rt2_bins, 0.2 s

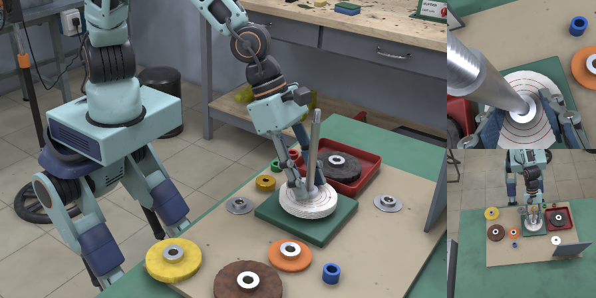R 574 4 86, 50 0 -86, -1 -100 0, 50. Base. Camera 922 -691 630, -53 67 -53, 78 62 0

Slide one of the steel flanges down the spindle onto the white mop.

0 126 128 135 128 128 128 163 128 128 128
